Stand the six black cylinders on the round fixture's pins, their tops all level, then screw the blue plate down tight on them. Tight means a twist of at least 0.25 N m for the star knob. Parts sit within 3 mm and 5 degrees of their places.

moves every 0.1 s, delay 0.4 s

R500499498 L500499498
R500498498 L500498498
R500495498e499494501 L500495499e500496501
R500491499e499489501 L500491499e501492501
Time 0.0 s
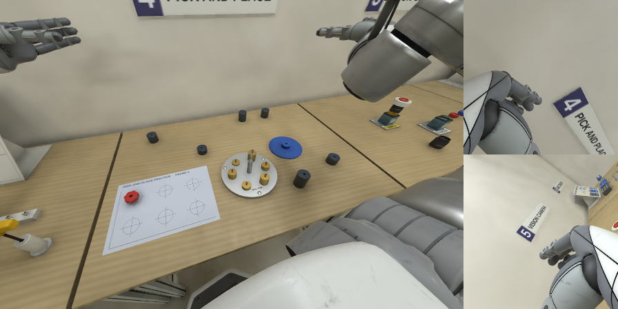C545 R567511371473494596596498527104t509490633i525612635m507613635r489613631e635538301 L402510359590491543544499410104t509510633i525388635m507387635r489387631e358573246

R500487499e499485501 L500487498e501488500
R500483498e499482501 L500484498e500485500
R499479498e499479501 L499480498e500481501
R499476498e499477502 L499476498e500478502
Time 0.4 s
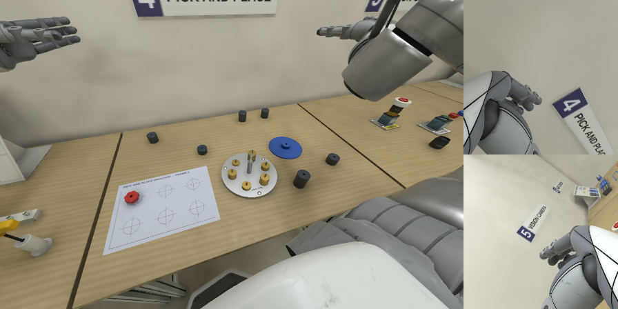C545 R567511371473494596596498527104t509490633i525612635m507613635r489613631e635538301 L402510359590491543544499410104t509510633i525388635m507387635r489387631e358573246

R500472498e499475502 L500473498e500475502
R500472498e499474501 L500473498e500475502
R500477498e499477501 L500477498e500479501
R500480499e499479501 L500480499e501481501
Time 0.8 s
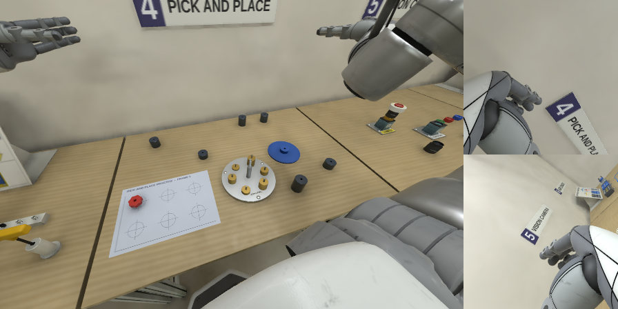C545 R567510371473494596596498527104t509490633i525612635m507613635r489613631e635538301 L402510359590491543544499410104t509510633i525388635m507387635r489387631e358572247

R500478499e499477501 L500478499e501479501
R500476498e499475501 L500476498e500477501
R500478497e499477500 L500478498e500479500
R500479498e499478501 L500480498e500481501
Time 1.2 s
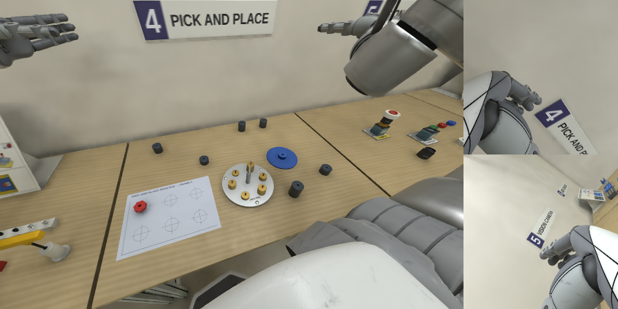C545 R567509371473494596596498527104t509490633i525612635m507613635r489613631e635538301 L402509359590491543544499410104t509510633i525388635m507387635r489387631e358572247

R499480499e499479501 L499480498e501481501
R499480499e499479501 L500480498e501481501
R500479498e499478501 L500479498e501480501
R500477498e500477501 L500477498e501478501
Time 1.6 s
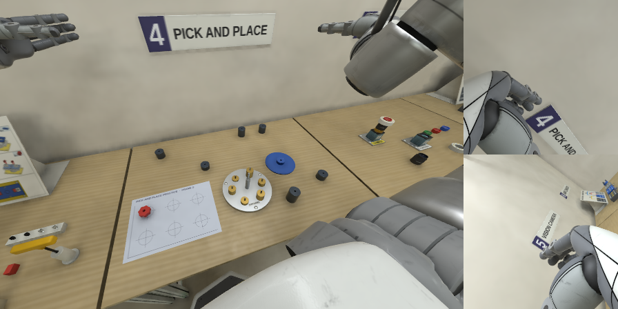C545 R567509371473494596596498527104t509490633i525612635m507613635r489613631e635538301 L402508359590491543544499410104t509510633i525388635m507387635r489387631e357572247

R500475498e499475501 L500476498e500477501
R500478498e499477500 L500479498e500479501
R500480498e499479501 L499480498e500481501
R499480498e499479501 L499480499e501481501
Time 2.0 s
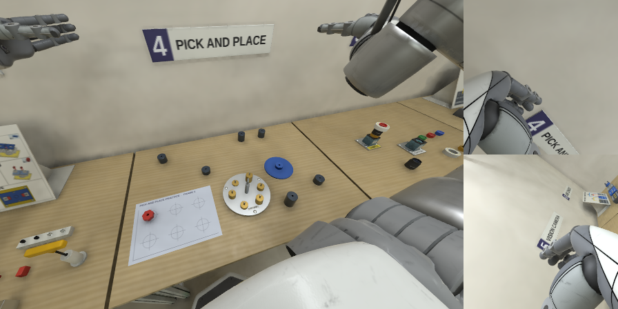C545 R567509371473494596596498527104t509490633i525612635m507613635r489613631e635538301 L402509359590491543544499410104t509510633i525388635m507387635r489387631e358572247

R499479498e499478501 L500479499e501480501
R500479498e500478501 L500479498e501480501
R500478498e500477500 L500478497e500479500
R500478498e499477501 L500479498e500480501
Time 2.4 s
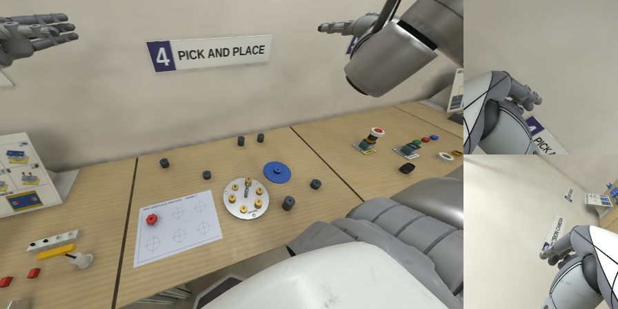C545 R567509371473494596596498527104t509490633i525612635m507613635r489613631e635538301 L402508359590491543544499410104t509510633i525388635m507387635r489387631e357572247

R500480498e499479501 L500480498e501481501
R500478498e499477501 L500478498e501479501
R500477498e499475501 L500477498e500478500
R500476498e499475501 L500477498e500477501
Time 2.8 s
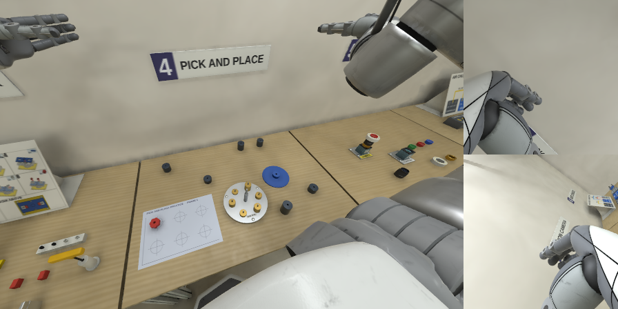C545 R567509371473494596596498527104t509490633i525612635m507613635r489613631e635538301 L402508359590491543544499410104t509510633i525388635m507387635r489387631e357572247

R499477498e499476501 L499477498e500478501
R499479498e499478501 L499479498e501480501
R500479498e499477501 L499479498e501480501
R500476498e499475501 L500477498e501478501
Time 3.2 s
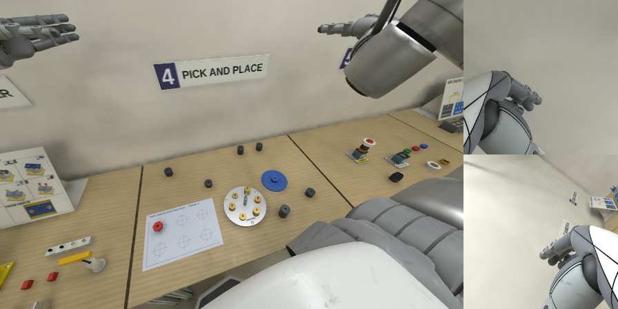C545 R567509371473494596596498527104t509490633i525612635m507613635r489613631e635539301 L403509359590491543544499410104t509510633i525388635m507387635r489387631e357573247

R500476498e499475501 L500477498e500477501
R500479498e499477500 L500480498e500480500
R500483498e500480500 L500483498e501483500
R499487498e500482500 L500487498e501486500
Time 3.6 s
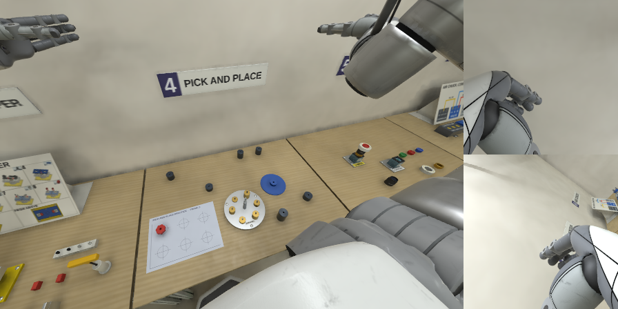C545 R567509371473494596596498527104t509490633i525612635m507613635r489613631e635539301 L402509359590491543544499410104t509510633i525388635m507387635r489387631e358573247

R499492498e500488500 L500492498e501491500
R500496498
R500497498
hold
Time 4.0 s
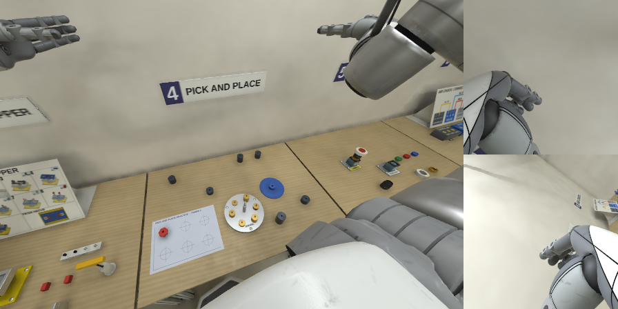C545 R567510371473494596596498527104t509490633i525612635m507613635r489613631e635538301 L403510359590491543544499410104t509510633i525388635m507387635r489387631e358573246

hold
hold
hold
Rr500493501
Rr499465497 L499498498
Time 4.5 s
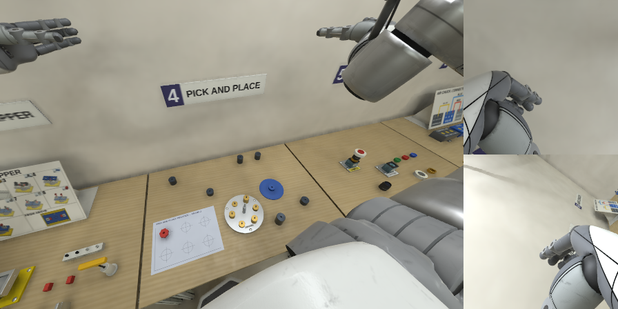C545 R567511371473494596596498527104t509490633i525612635m507613635r489613631e635539301 L403510359590491543544499410104t509510633i525388635m507387635r489387631e358573246

Ri501500500r500436470
Rr500443450
Rr503472448 L500499498
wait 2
Rr500500497
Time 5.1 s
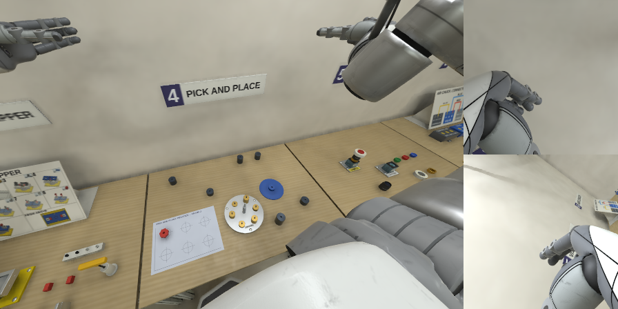C545 R567511371473494596596498527104t509490633i526612635m507613635r488549602e635539301 L402510359590491543544499410104t509510633i525388635m507387635r489387631e358573246

R500499497t501505501i500496501m500497500e500490496
R500500497t501508501i500493501m500493500e501479489
R498501497t502510500i500491500m500491500e500475489
Rt502510500i500491499m500490500e499483495
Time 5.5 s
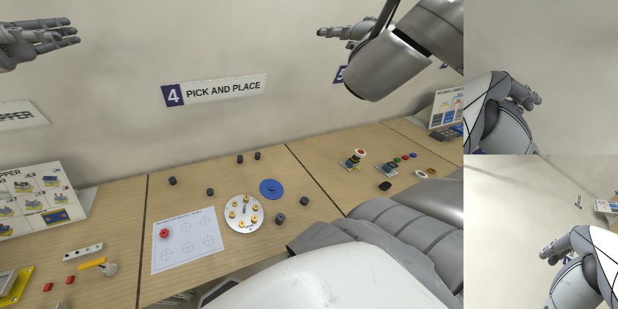C545 R567511371473494596596498527104t509490633i526612635m507613635r489543573e635539301 L402510359590491543544499410104t509510633i525388635m507387635r489387631e358573246

Rt502510500i500491499m500490500
Rt502510500i500490500m500489500
Rt502510500i500490500m500489500
Rt501504500i500494500m500490500
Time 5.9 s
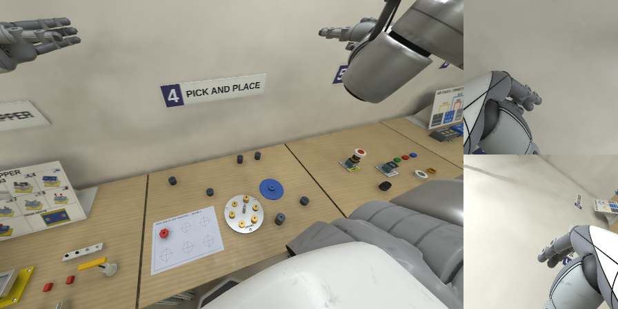C545 R567511371473494596596498527087t510500634i526603636m506604635r489543572e636532297 L402510359590491543544499410104t509510633i525388635m507387635r489387631e358573246

Rt501503500i500495500m500495500
Rt500502500i500498500m500499500
Rt501513499i499493500m500495499r500501497
Rt500501500i500498500m500499500r500500499
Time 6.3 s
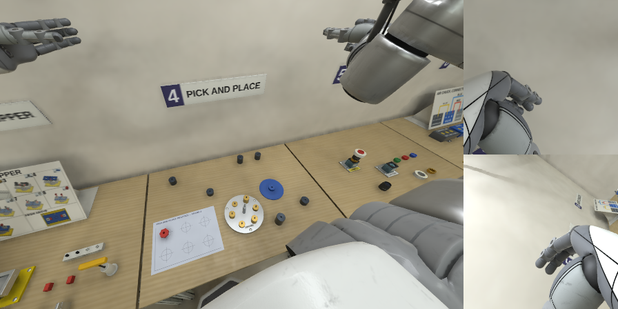C545 R567511371473494596596498527062t512512634i526590635m506590635r489543572e636532297 L402511359590491543544499410104t509510633i525388635m507387635r489387631e358573246

R501500500500500501500t500504500i500497500m500497500
R504503504498500505500t499496500i500502500m500501500
R510508510496501510500r500500501
R516514517494501515500e502511500
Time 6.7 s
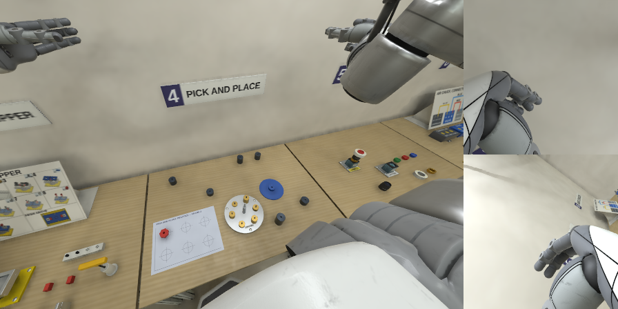C545 R567511371473494596596498527049t514520634i525584635m506585635r489544570e636532297 L402510359590491543544499410104t509510633i525388635m507387635r489387631e358573246

R522522523493502521500e502518501
R526530529491502528500e502523501
R529539533489504534500e503526501
R530548536488506540500e502530503
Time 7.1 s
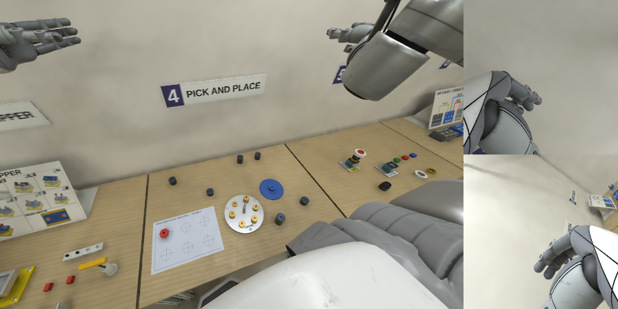C545 R571515376475496597596512526053t513516634i525585635m506585635r489543571e637534296 L402510359590491544544499410104t509510633i525388635m507387635r489387631e358573246

R529559538488508545500e500536505
R526571539487510550500e496539507
R520582539485513553500e494543510
R511589537484517555500e490544514
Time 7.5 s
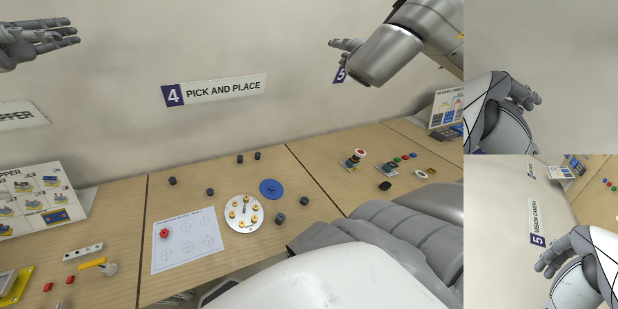C545 R581528388480499598584551518053t513516634i525586635m506585635r489543571e638545297 L402510359590491544544499410104t509510633i525388635m507387635r489387631e358573246

R500596535483520556500e485547518
R487598532481522555500e480547521
R476600528479524553500e475545525
R465597524478526549500e471541527
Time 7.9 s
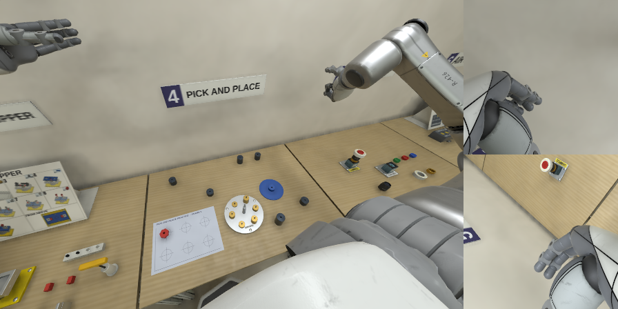C545 R591560405495509599528596493053t513516634i525586635m506585635r489543571e635564300 L402511359590491544544499410104t509510633i525388635m507387635r489387631e357573246

R457592520478527544500e467538528
R451586516477527540500e464535528
R449578512478526535500e462531528
R449568510479525529500e462526527
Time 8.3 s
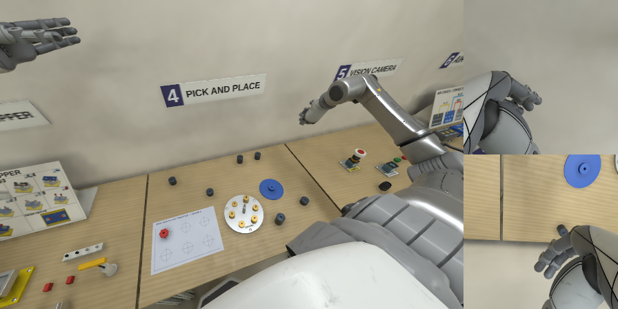C545 R583608420512544589440575471053t513516634i525586635m506585635r489543571e625581310 L402510359590491544544499410104t509510633i525388635m507387635r489387631e357573246

R452557507481523524500e463521525
R457547505483520519500e466516522
R463538504486518515500e469512519
R470529503489515511500e473509516
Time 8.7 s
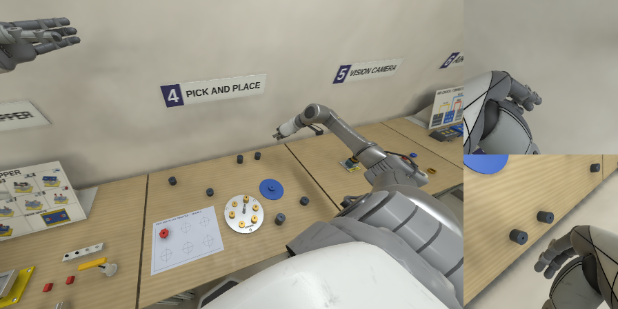C545 R566640425513573567407532483053t513516634i525586635m506585635r489543571e611594321 L402510359590491544544499410104t509510633i525388635m507387635r489387631e357573245

R477520502492511508500e478507512
R484512501495507505500e484505509
R492505500498504503500e490503506
hold
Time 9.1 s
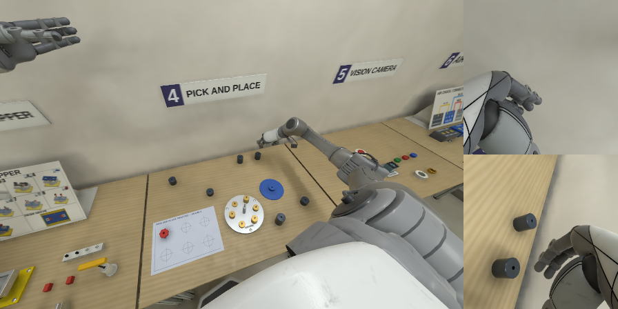C545 R549660427508589544400506507053t513516634i525586635m506585635r489543571e599599328 L403510359590491544544499410104t509510633i525388635m507387635r489387631e358573245

hold
hold
hold
hold
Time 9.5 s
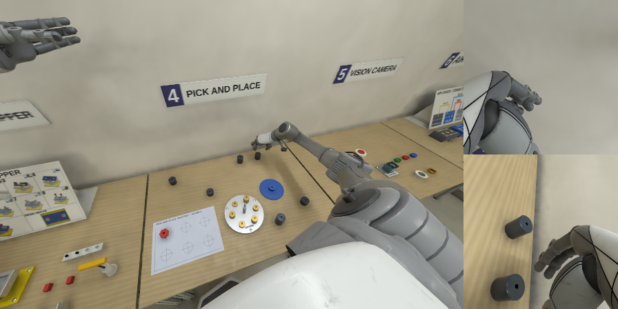C545 R543665428506593537401500516053t513516634i525586635m506585635r489543571e596600330 L403510359590491544544499410104t509510633i525388635m507387635r489387631e358573245

hold
R499497498
R499497497
hold
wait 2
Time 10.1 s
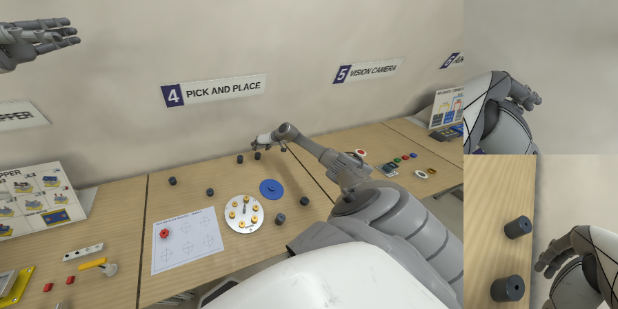C545 R543665428506593537401500516053t513516634i525586635m506585635r489543571e596600330 L403511359590491543544499410104t509510633i525388635m507387635r489387631e358573245

R498503499t500502500i500498500m500498500
R496509500t500504500m500499500r500500499
R493517501t500501500i500499500r500501500
R492523502t500503500i500499500m500499500r500500499
R494525501t500499500r500500501
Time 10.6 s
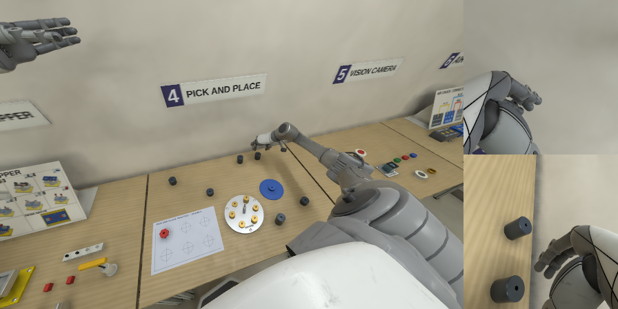C545 R543665427506592538401500516053t513516634i525585635m506585635r489543571e596600330 L403510359590491543544499410104t509510633i525388635m507387635r489387631e358573245

R497522499
R499515498
R500509498
hold
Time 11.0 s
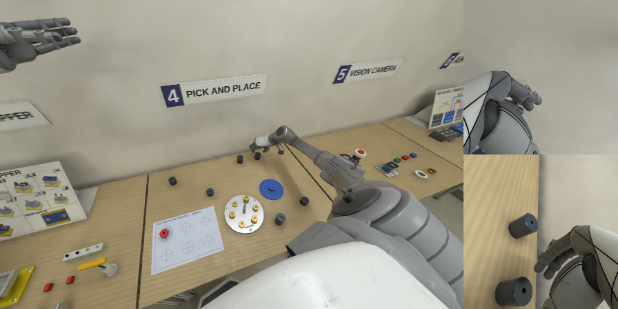C545 R541673429506593537401500516049t513519634i525584635m506584635r489544571e589605331 L403510359590491544544499410104t509510633i525388635m507387635r489387631e358573245

hold
hold
Rt500503500i501497500m500497500
Rt501504500i501495500m500496500
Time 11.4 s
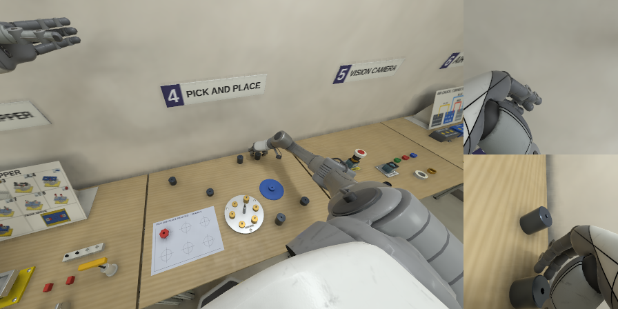C545 R540680429506593538401500516049t513518634i525583635m506583635r489543572e586607331 L403510359590491543544499410104t509510633i525388635m507387635r489387631e358573245

Rt501504500i500495500m500496500
Rt501504500i500495500m500496500
Ri500495500m500496500
Rt500503500i500495500m500496500
Rt501503500i500498500m501496500
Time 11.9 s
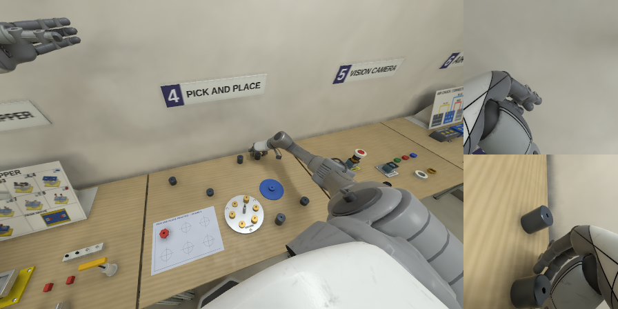C545 R540680429506592538401500516043t514521634i526580635m506580635r489543572e586607331 L403511359590491543544499410104t509510633i525388635m507387635r489387631e358573245

Rt500499500i500501500m501496500
Rt500503500i499497500m500499500r500500499
Rt501511498i499493499m499496499r500500497
Rt501516497i499492498m499495498
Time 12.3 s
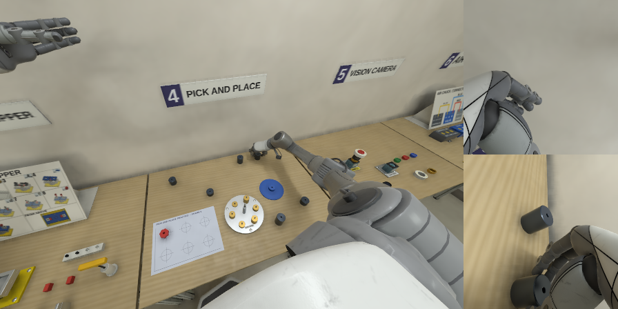C545 R540680429506592538401500516036t514523634i526575636m507575635r489543572e586607331 L403510359590491543544499410104t509510633i525388635m507387635r489387631e358573245

R500496499t501515497r500500497
R499491499t501516497i499491498m500494498r500500497
R499484499t501516497m500493498r500500497
R500479498t501516497r500500497
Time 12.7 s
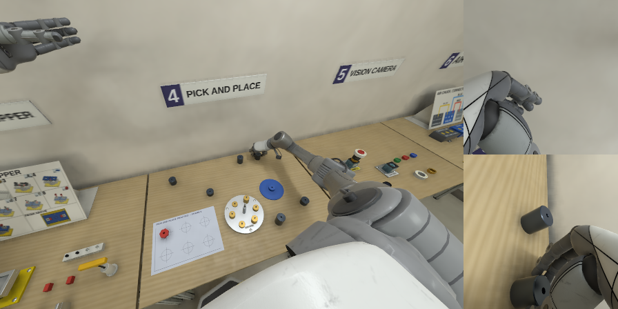C545 R540679429506592538401500516034t514524634i526574636m506574635r489544569e586607331 L403510359590491543544499410104t509510633i525388635m507387635r489387631e358573245

R500476498t501517496i499490498r500501497
R500477498t501519495i498489497m500492497r500501497
R500481499t502520495i498488497r500501497
R500487499t501520495r500501497
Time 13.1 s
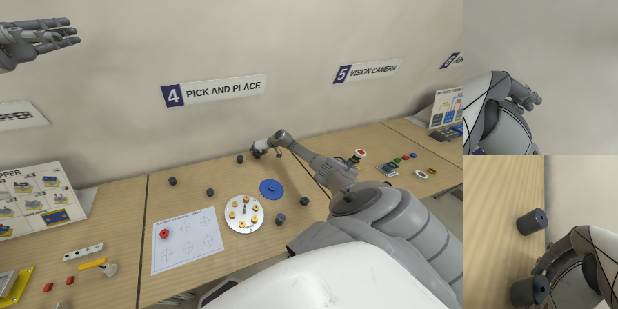C545 R540674429506592538401500516033t514525634i526574636m506574635r489544566e589605331 L403511359590491543544499410104t509510633i525388635m507387635r489387631e358573245

Rt501520495
Rt501520495r500501499
Rt501520495r500501499
Rt501520495
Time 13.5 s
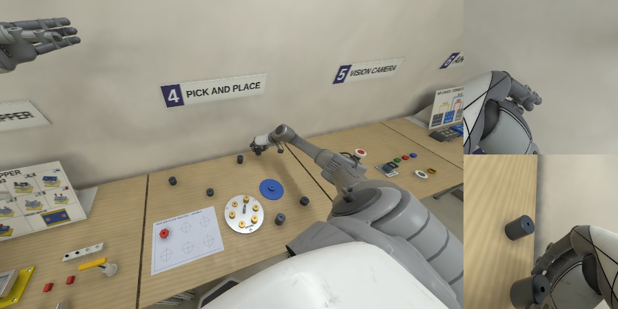C545 R540667429506592538401500516033t514525634i526574636m506573635r489545562e593601331 L403510359590491543544499410104t509510633i525388635m507387635r489387631e358573245

R499498494500499500500t501520495
R498498488500497500500t501520495
R497497479500495500500t501520495
R497496471499494500500t501520495
R496496461499492500500t501520495
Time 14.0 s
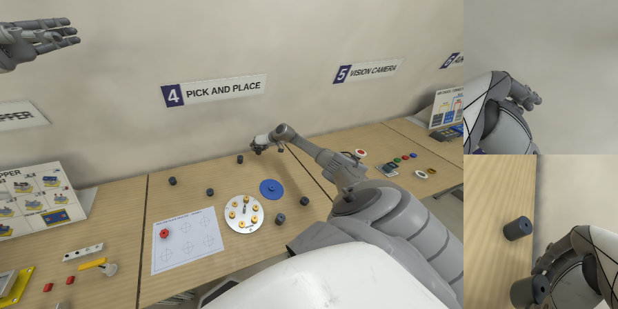C545 R540667428506593538401500516033t514525634i526574636m506573635r489546560e594601331 L403510359590491543544499410104t509510633i525388635m507387635r489387631e358573245

R494496453499489500500t501520495
R493496448498487500500t501520495e522501479
R493496447498487501500t501520495
R493496446498487501500t501520495
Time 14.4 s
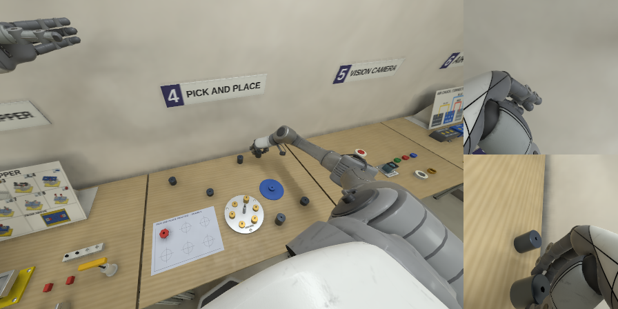C545 R539666417503593537400500507033t514525634i526574636m506573635r489546560e601600325 L403510359590491543544499410104t509510633i525388635m507387635r489387631e358573245

R493496447498488501500t501520495
R493496447498488500500t501520495
R493496446497487500500t501520495
R493496447497487500500t501520495
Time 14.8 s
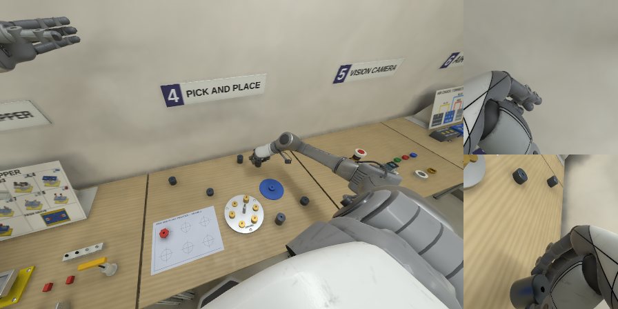C545 R536665396496593536401500489033t514525634i526574636m506573635r489546560e611599316 L403510359590491543544499410104t509510633i525388635m507387635r489387631e358573246

R493497447498487501500t501520495
R493497447498487501500t501520495
R493496446498487500500t501520495
R493497449498488500500t501520495
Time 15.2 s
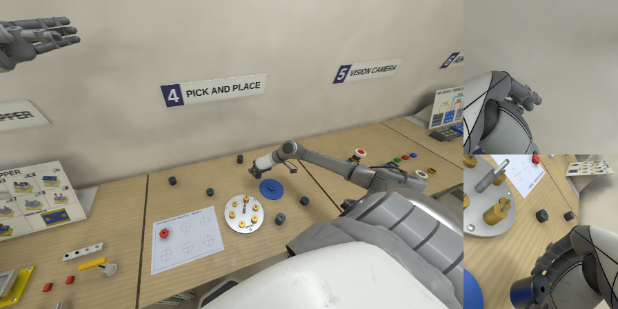C545 R533663374490594532404500472033t514525634i526574636m506573635r489546560e619596309 L403510359590491543544499410104t509510633i525388635m507387635r489387631e358573246

R494498454498489500500t501520495e505500489
R495500461498491500500t501520495e503503491
R496502469498492500500t501520495e501504494
R497505477499494500500t501520495e500504497
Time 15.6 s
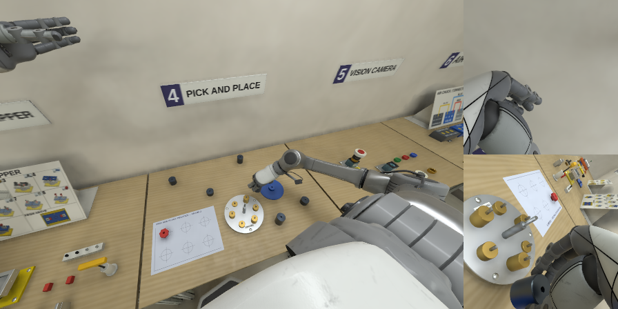C545 R530662353485594529410499456033t514525634i526574636m506573635r489546560e624592303 L403510359590491543544499410104t509510633i525388635m507387635r489387631e358573246

R498507486499496501500t501520495e498505498
R499506492t501520495
R500502496499499500500t501520495
R500500498t501520495
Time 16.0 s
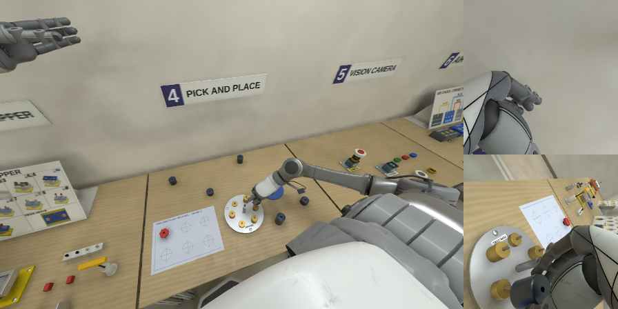C545 R528664339482595525416498446033t514525634i526574636m506573635r489546560e626593300 L402510359590491543544499410104t509510633i525388635m507387635r489387631e358573246

Rt501520495
Rt501520495
Rt501520495
Rt501520495
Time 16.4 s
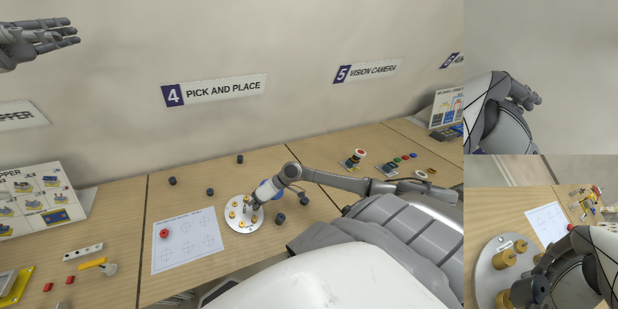C545 R528666337481595524417497444033t514525634i526574636m506573635r489546560e625594299 L402510359590491543544499410104t509510633i525388635m507387635r489387631e358573246

R500499499t501520495
R500499499501500500500t500520495
Rt500520495
R500499499t500520495
Rt500520495
Rt500520495
R500501500499500500500t500520495
R500504501499500501500t500520495m500492498
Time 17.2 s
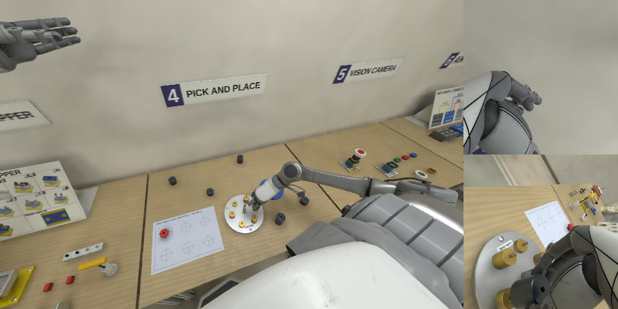C545 R528666338481595524417498444033t514525634i526574636m506573635r489546560e626594299 L402510359590491543544499410104t509510633i525388635m507387635r489387631e358573246

R500504500t500520495
R500503499t500520495
R500504499t500520495
R500506499t500520495
R500507498t500520495
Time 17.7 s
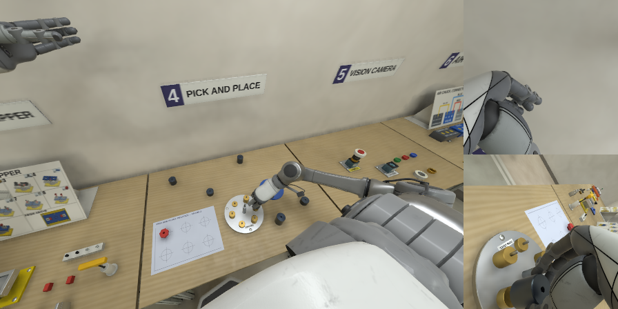C545 R528667338480595523417496444033t514525634i526574636m506573635r489546560e625596299 L402510359590491543544499410104t509510633i525388635m507387635r489387631e358573246

R500507498t500520495m500492497
R500505499t500520495
R500503499t500520495
Rt500520495
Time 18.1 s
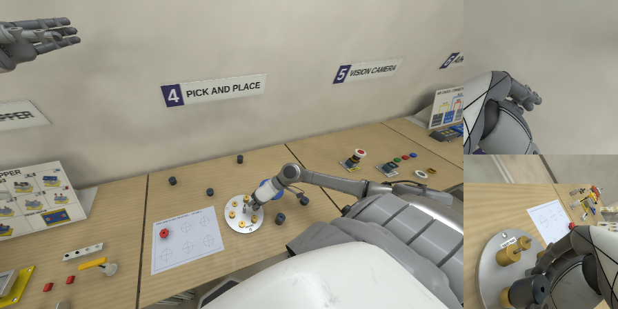C545 R528670338480595523417496444033t514525634i526574636m506573635r489546560e624597298 L402510359590491543544499410104t509510633i525388635m507387635r489387631e358573246

Rt500520495
Rt500520495
Rt500520495
Rt500515497i499491498m500494498
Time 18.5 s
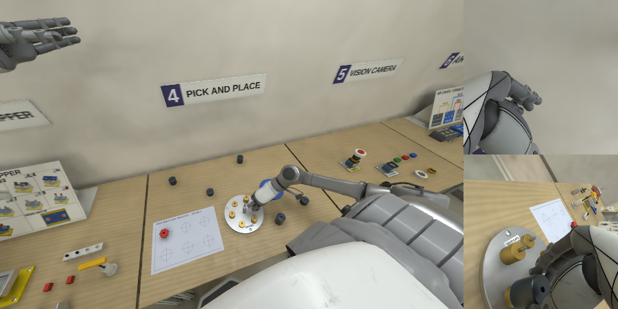C545 R528672338480595524417496444033t514525634i526574636m506573635r489546560e624598298 L402510359590491543544499410104t509510633i525388635m507387635r489387631e358573246

Rt500505499i500497499m500498499
Rt500499500i500501500m500501500
hold
Ri499501500m500501500
Rt500499500
Rt500497500i500503500m500503500
Rt499493500i500509500m500508500r500499503
Rt499495500i500507500m500507500r500499506
Rt500499500i500503500r500499507
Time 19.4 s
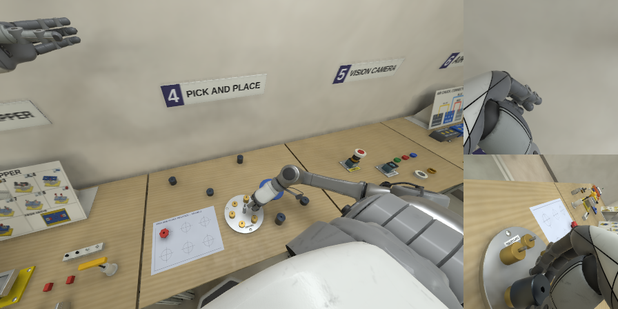C545 R528672338480595523417496444037t514523634i526576636m506575635r489546560e624598298 L402510359590491543544499410104t509510633i525388635m507387635r489387631e358573246

Rr500499506
R500495499r500499505
R500491499
R500485499r500499502
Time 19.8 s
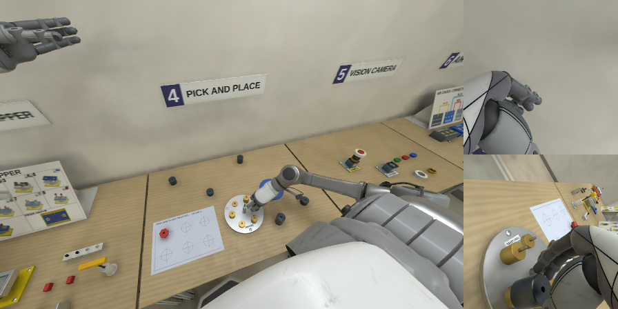C545 R528672338480595523417496444050t513518634i526583636m506583635r489545566e624598298 L402510359590491543544499410104t509510633i525388635m507387635r489387631e358573246

R499480498t500499500i500501500m500501500
R499473499t500497500i500503500m500503500
R497468500500501500500
R487465504
